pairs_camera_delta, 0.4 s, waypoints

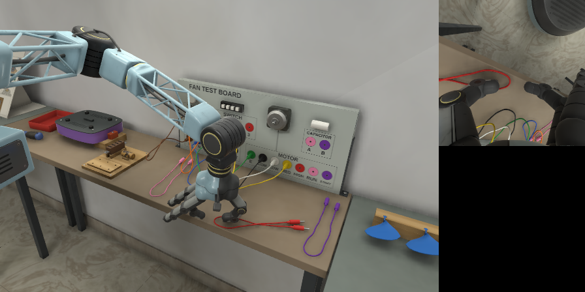R -18 206 893, -10 82 57, -99 -11 0, 46, tips 0 -36 158, 30 125 157, 0 34 160, -30 125 157. Camera 601, 2 -89 -45

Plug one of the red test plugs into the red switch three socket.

position x=+5 y=-34 z=-17 grip=+1 thumb thumb_x=+0 thumb_y=+0 thumb_z=+1 index index_x=+0 index_y=+0 index_z=+0 middle middle_x=+0 middle_y=-1 middle_z=+0 ring ring_x=+0 ring_y=+0 ring_z=+0
